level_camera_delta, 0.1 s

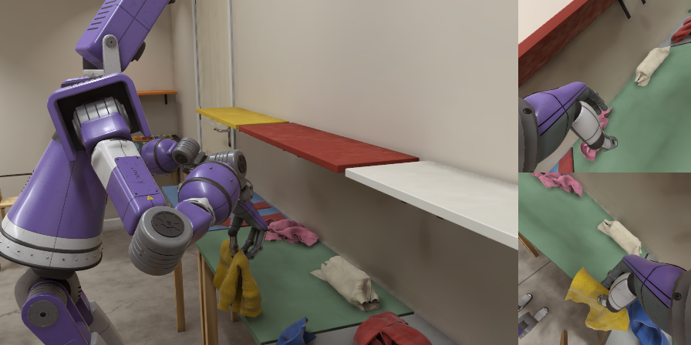R -57 446 1123, -32 93 -16, 83 36 44, 1, tips 15 38 123, 21 54 125, 4 55 125, -13 50 122. L -80 433 1521, 25 97 8, -97 24 3, 55, tips 15 -12 124, 21 -82 125, 4 -82 125, -13 -82 121. Base. Camera 605, 0 22 98, 100 2 0

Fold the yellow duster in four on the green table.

R484511494496502507499t501507498i500495498m500498499r500500500 L500500500500500500501t500500500i500500500m500500500 B500500500
